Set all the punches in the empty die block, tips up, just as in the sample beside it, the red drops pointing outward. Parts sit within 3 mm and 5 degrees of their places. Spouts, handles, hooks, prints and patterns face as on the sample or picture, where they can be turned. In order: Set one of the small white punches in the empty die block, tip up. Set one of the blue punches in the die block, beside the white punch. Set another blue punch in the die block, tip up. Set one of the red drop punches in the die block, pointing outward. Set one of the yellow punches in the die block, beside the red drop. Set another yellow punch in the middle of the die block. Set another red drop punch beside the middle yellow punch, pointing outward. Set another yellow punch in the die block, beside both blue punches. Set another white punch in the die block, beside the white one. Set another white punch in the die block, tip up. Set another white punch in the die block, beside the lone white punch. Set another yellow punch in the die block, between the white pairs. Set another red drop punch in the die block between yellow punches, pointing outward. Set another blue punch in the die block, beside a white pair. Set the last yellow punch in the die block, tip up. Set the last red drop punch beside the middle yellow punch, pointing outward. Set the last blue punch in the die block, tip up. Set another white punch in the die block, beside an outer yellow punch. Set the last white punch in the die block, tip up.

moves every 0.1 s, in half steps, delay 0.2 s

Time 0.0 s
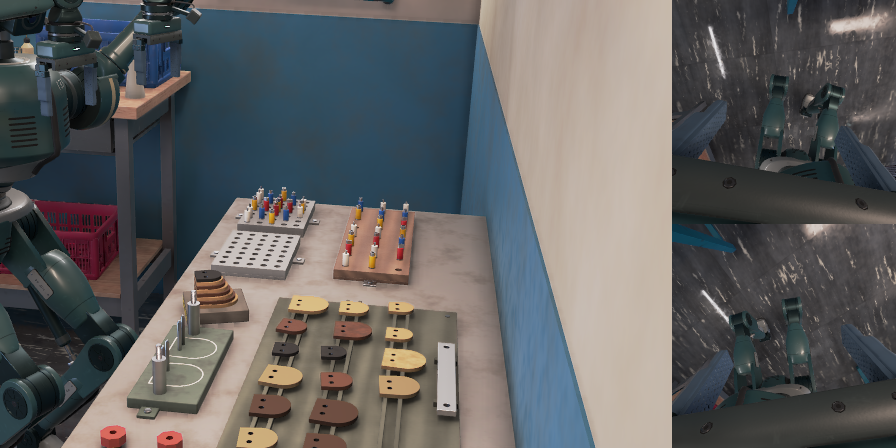C519 R378598685501600499456500410110e319557641 L408594752501600499456500410110e404556825

hold
B503499500
B509497499
B519494499
B529491499
B538488498
B545486497
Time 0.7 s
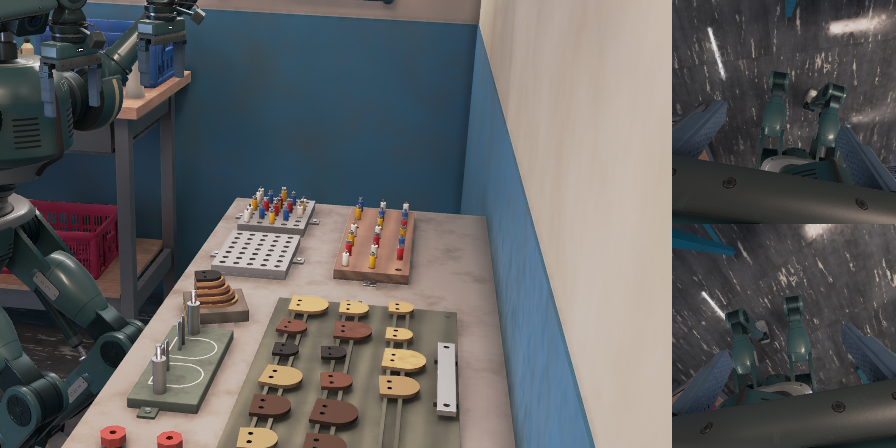C519 R381598681501600499455500410110e322557638 L412594748501600499455500410110e407556822

B551484497
B557482497
B561481497
B564480496
B565479496
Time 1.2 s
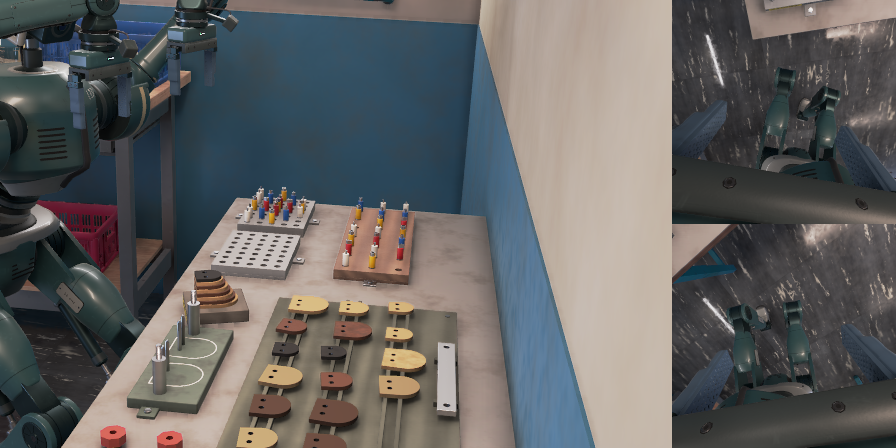C519 R401598661501600499455500411110e340557620 L433594727501600499455500411110e427556802

B565479496
B563480497
B560482497
B556483497
B550484497
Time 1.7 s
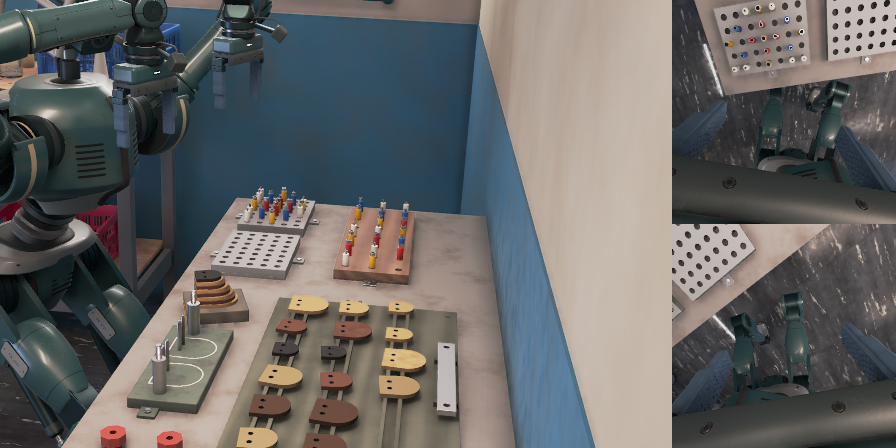C519 R426598634501600500453500412110e364557594 L459594699501600499453500412110e454556775

B543486497
B536489498
B527492498
B518494499
B509497500
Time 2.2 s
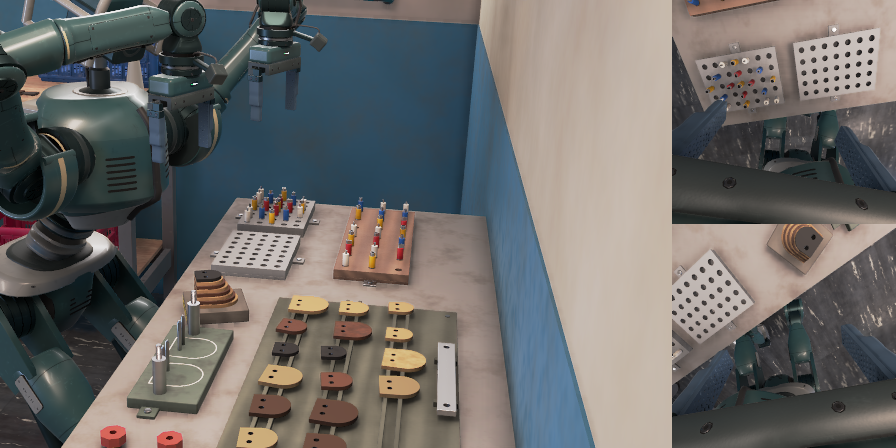C519 R445598614500600500452500412110e384557573 L478594680500600499452500412110e476556753

hold
hold
hold
hold
hold
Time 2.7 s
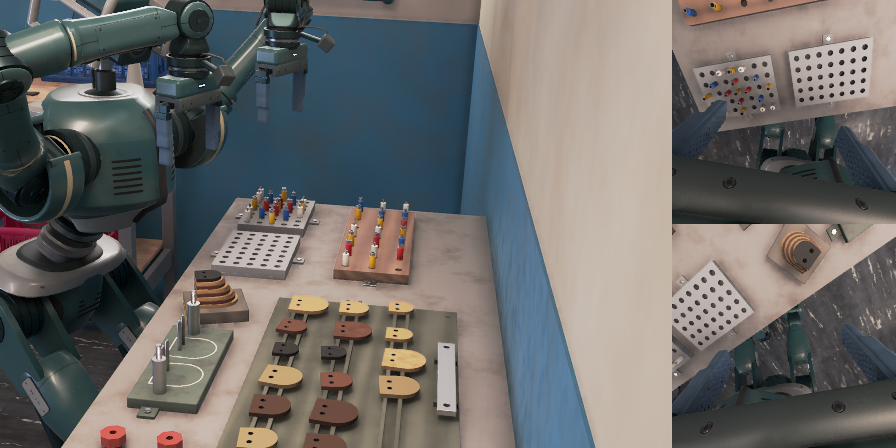C519 R446598613501600499452500412110e386557571 L479594678501600499452500412110e478556751

hold
R496500485500504500500 L508506499500498500460
R492500467500510500500 L518512498500494500460
R489500446500518500500 L531518496500490500460
R487500430500524500500 L539524495500488500460
R482500415500530500500e457524475 L547530494500486500460
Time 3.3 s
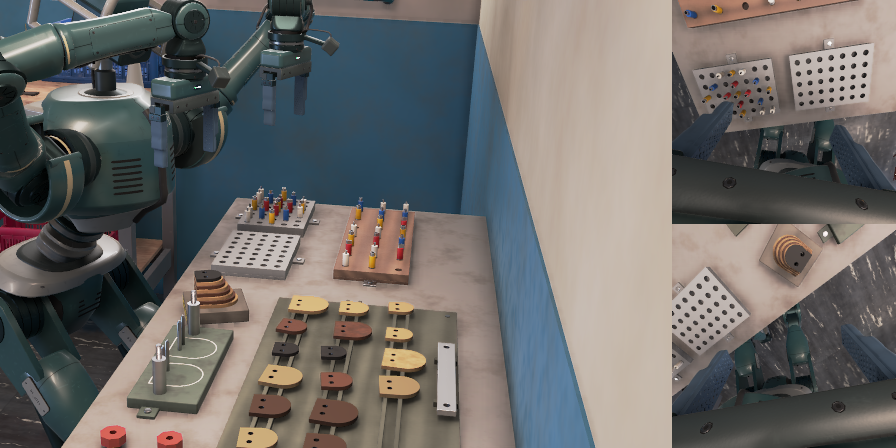C519 R445598608501600500448500415110e384559569 L482595678501600499455500411094e478557751

R480500403500534500500e453526476 L555536495500484500460
R478500401498534500500e457530476 L555536495500484500460
R478500401498532500500e462532479 L555536495500484500462
R478498399500534500500e466530482 L557536493500484500500
R478500399500534500500e472528484 L557536493500484500500
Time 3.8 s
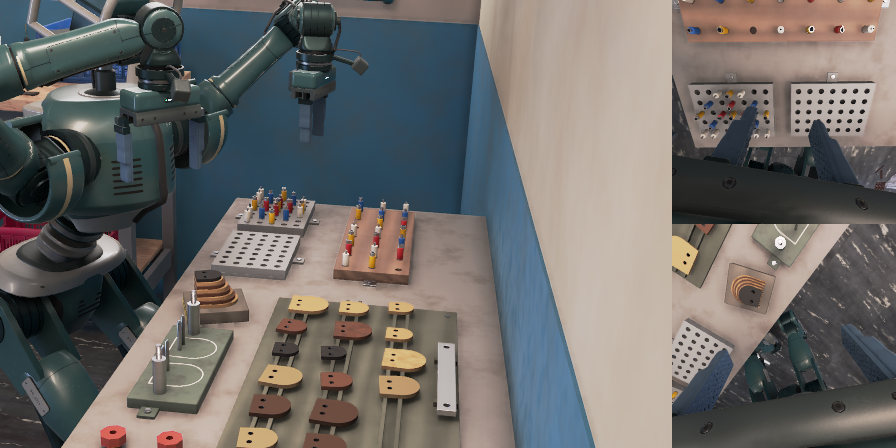C519 R439598584501600499426500433110e373566562 L496604676500600499468499405049e483560749

R480500399498534502500e477524487 L555536493502484498500
R480500403498532502500e483520490 L555534495500484498500
R481500413498530500500e487516492 L549530496500484500500
R485500428498524500500e491512495 L541526495500488500500
R489498446498518500500 L531520496500492498500
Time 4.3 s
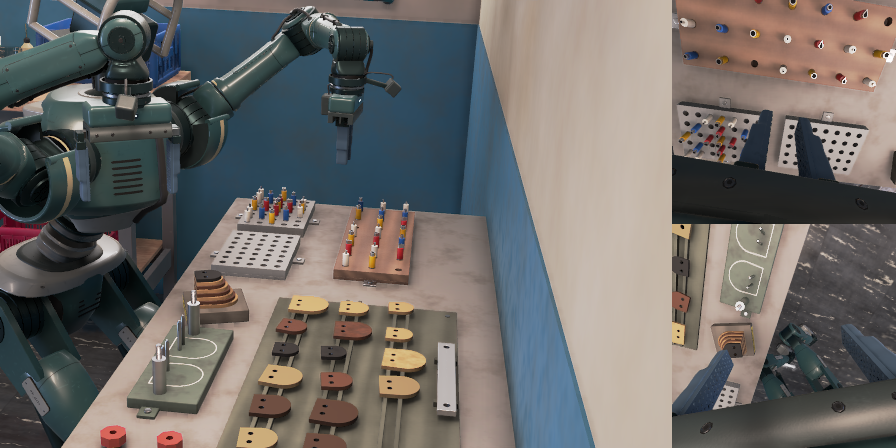C519 R432598555500600500407500462110e364574558 L512614674500600500485500401025e489565745

R494500465500512500500 L520512498500494500500
R498500484500506500500 L510504499
R499500496 L502502500
hold
hold
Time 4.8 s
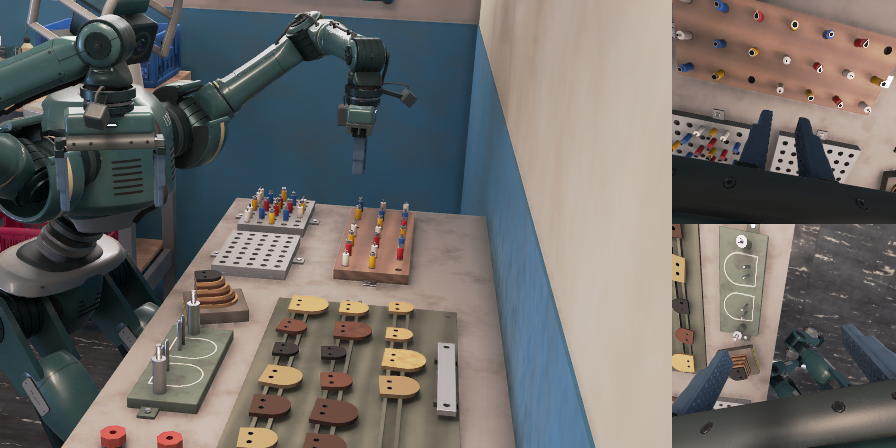C519 R430598546500600500404500472110e364576557 L517617673500600500489500401025e490566743

hold
hold
L498542504
L497584506e513522512
L497598508e521536513
L497584508e522544515
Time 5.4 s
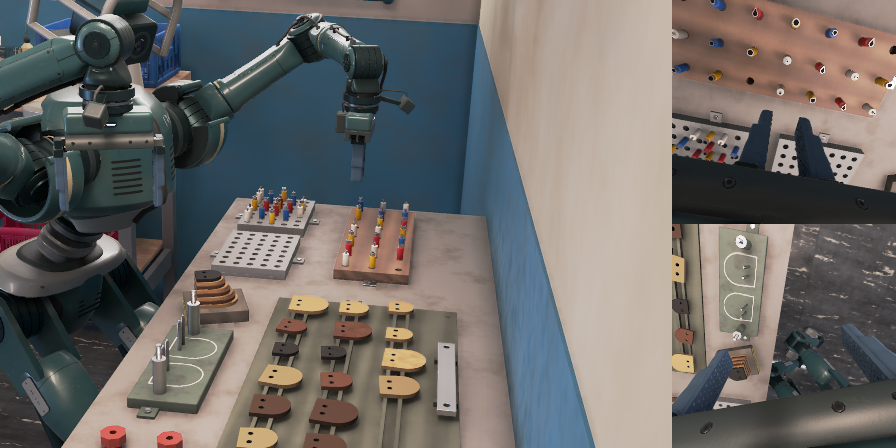C519 R430598546500600499404500471110e364576557 L516624674500600500489500401025e491567743

L497550506e515530510
L500516502
hold
hold
L500518498
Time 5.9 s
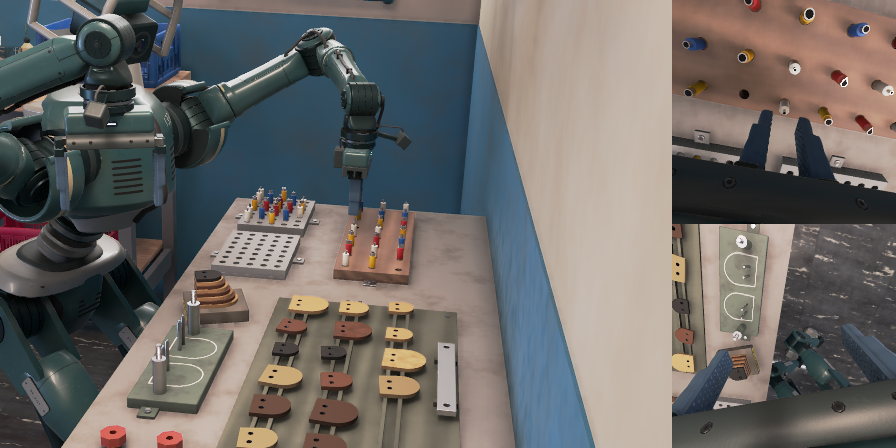C519 R430598547500600499404500471110e364575557 L516638675500600500489500401025e495575746

L498534498
L498540500
L500534502
L500522500
L500512500
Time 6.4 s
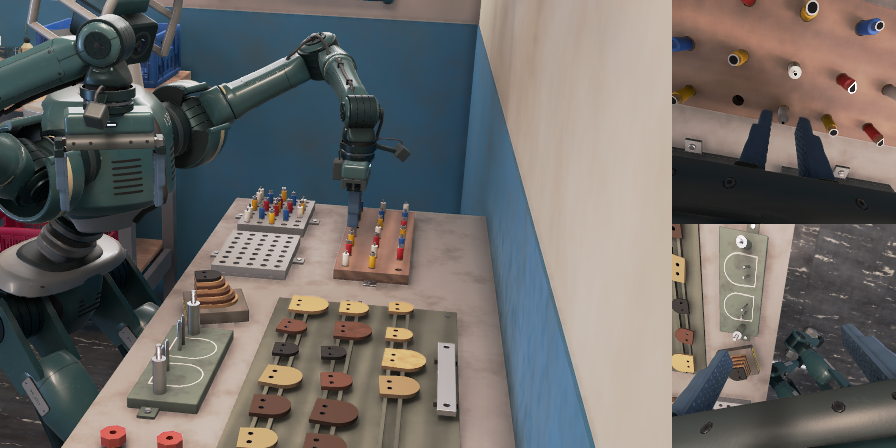C519 R430598547500600499404500471110e364575557 L516645675500600500489500401025e496577745

hold
hold
L500500500500500500483
hold
hold
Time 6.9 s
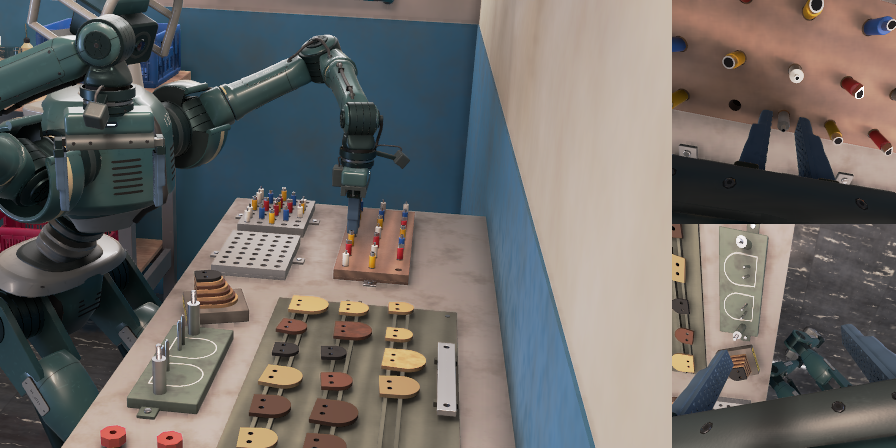C519 R430598547500600499404500471110e364575557 L516647675500600500489500401023e497578745

hold
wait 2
L500498500500500500497
L500484500
L500468498
L495452495e488478501
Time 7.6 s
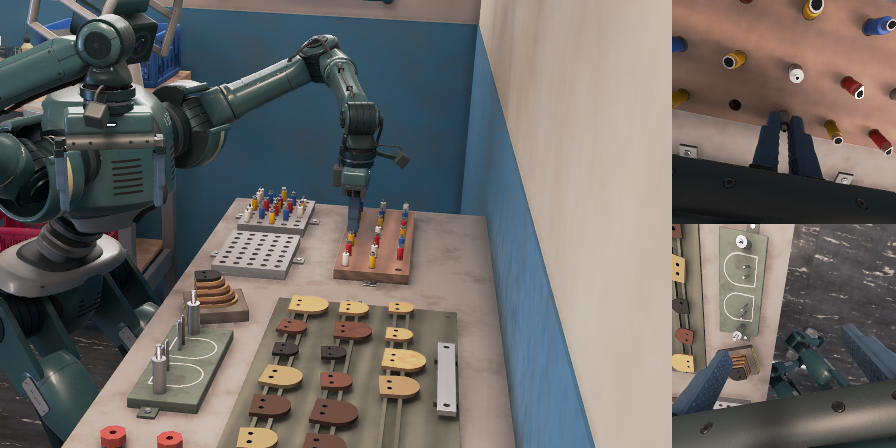C519 R430598547500600499404500471110e364575557 L516647675500600500489500401010e497578745

L485444490e486472496
L466446480e487472490
L448458467e488472480
L427476457e490472469
L412490449e491470459
